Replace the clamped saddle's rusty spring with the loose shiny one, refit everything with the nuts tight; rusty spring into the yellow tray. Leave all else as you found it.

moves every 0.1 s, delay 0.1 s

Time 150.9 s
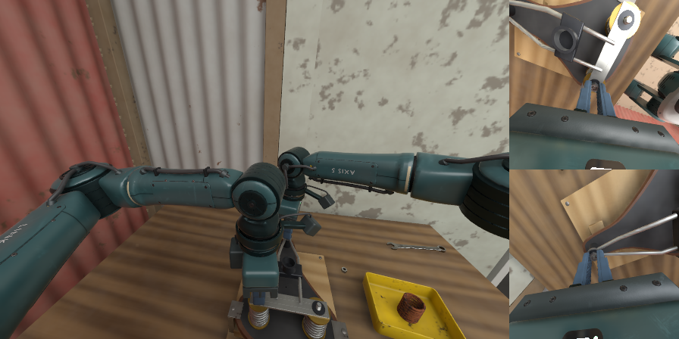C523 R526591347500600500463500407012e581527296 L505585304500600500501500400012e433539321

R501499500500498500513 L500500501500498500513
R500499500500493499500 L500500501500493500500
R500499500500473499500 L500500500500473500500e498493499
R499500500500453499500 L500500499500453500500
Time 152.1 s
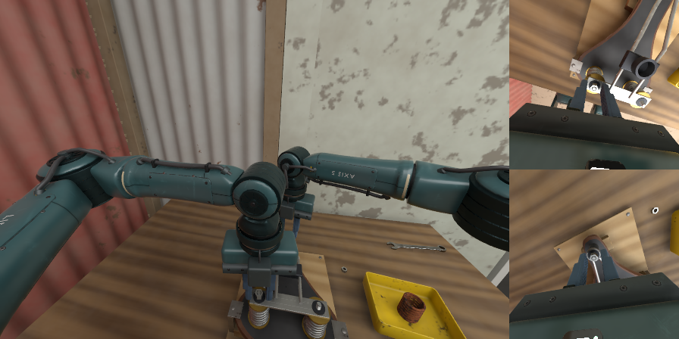C523 R526591347500600500598500480025e582532297 L505584304500600500598500519025e432532319

R500500500499440499500 L500500500500440500500
R500500500499439499500 L500500500500439500500e499488497
R500501500499440500500 L500500500500440500500
R500500500500440500500 L500499500500440500500
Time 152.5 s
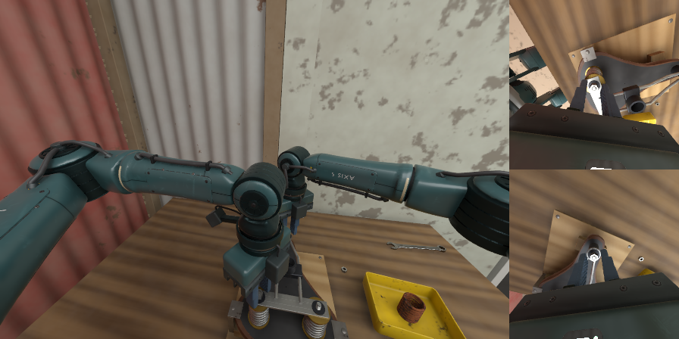C523 R526591347500600500579500562025e583534297 L505584304500600500549500587025e432527318

R500500500500440500500 L500499500500440500500e500489497
R500500500500440499500 L500500500500440500500
R500500500500440499500 L500500500500440500500
R500500500500439499500 L500501500500439500500e500488496
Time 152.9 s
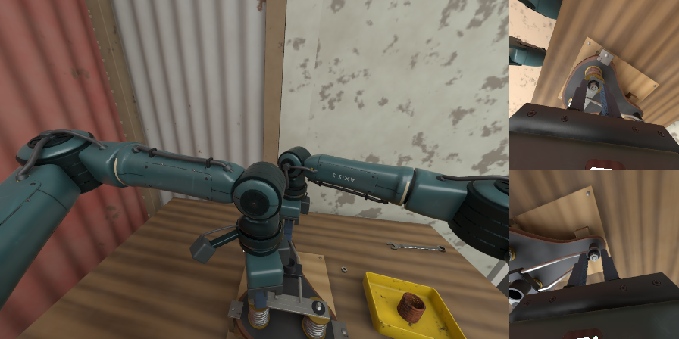C523 R526591347500600500516500599025e583536298 L505584304500600500477500597025e432524317

R500500500499440499500 L500500500500440499500
R500500500499440499500 L500500500500440500500
R500500500499440500500 L500500500500440500500e501486495
R500501500499439500500 L500500500500439500500
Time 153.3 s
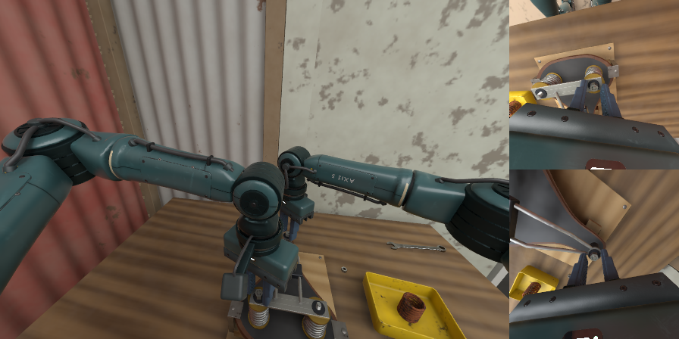C523 R526591347500600500427500569025e583538298 L505585304500600500407500536025e432518315

R501500500500439499500 L500499500500439500500
R500500500500443499475 L500500500500444500475
R500500500500462500500 L500500500501462500500
R500500500500487500500 L500500500500487500500
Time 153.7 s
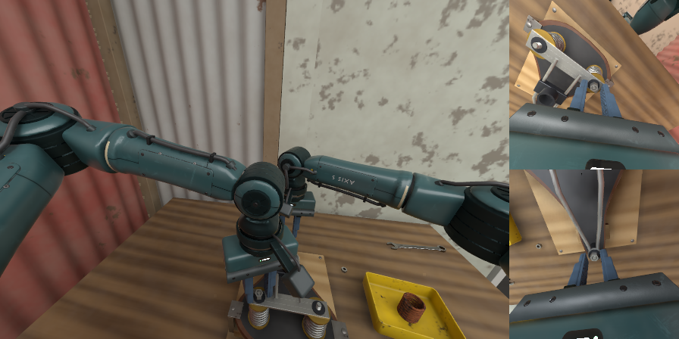C523 R526591347500600500400500501019e583538298 L505584304500600500407500463021e433514314

R500500500500520500500 L500500500500519500500e499502501
R500500500500546500500e498494500 L500500500500545500500
R500500500500558500500 L500500500500558500500
R500500500500560501500 L500500500500561500500e498513505
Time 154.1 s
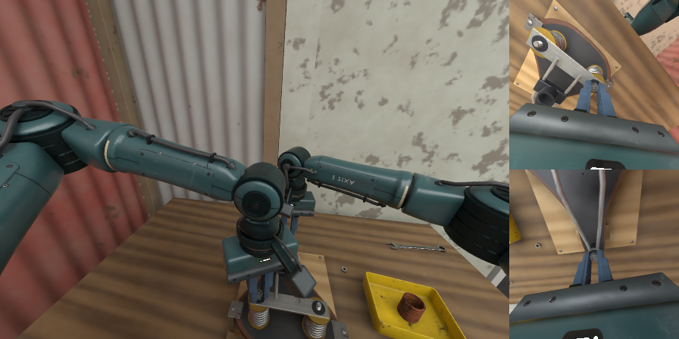C523 R526591347500600500404500530012e583537298 L505584304500600500400500490012e432516315

R500500500501561501500 L500500500500561500500
R500500500501561501500 L500500500500561500500
R500500500501561500500 L500500500500561501500e499512505
R500500500500560501500 L500500500500561501500
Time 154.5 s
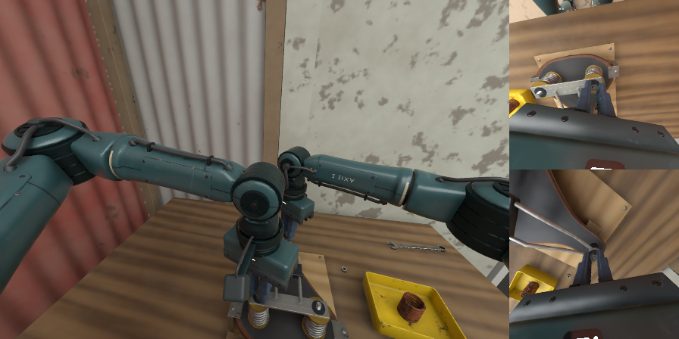C523 R526591347500600500461500592012e583536298 L505584304500600500429500570012e432522317

R500500500501561501500 L499500500500561501500e501509503
R500500500501561501500 L499500500500560500500
R500500500501561500500 L499500500500561500500
R500500500500561500500 L499500500500562501500e500510503
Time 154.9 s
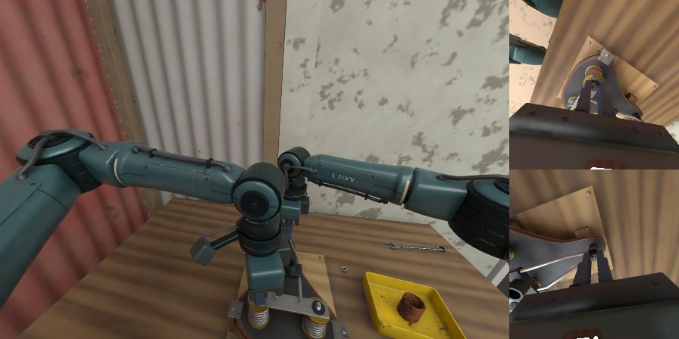C523 R525591347500600500545500589012e582535297 L505585304500600500507500600012e432527318

R500500500500561501500 L499500500500561501500
R500500500501561501500e500493499 L499500501500561501500
R500500500501561500500 L499500501500561500500
R500500500500561500500 L499500501500561500500e500506501
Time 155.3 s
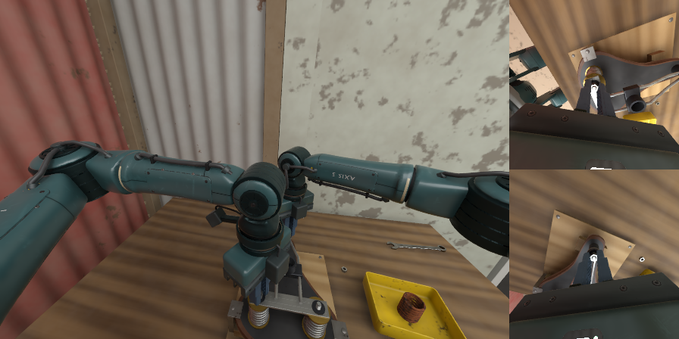C523 R525591347500600500597500523012e582533297 L505585304500600500581500558012e432531319

R500500500500561500500 L499500501501561500500
R500499500501561501500 L500500501501561500500
R500499500501561501500 L500500501500562500500
R500499500501561501500 L500500501500561500500e502506501
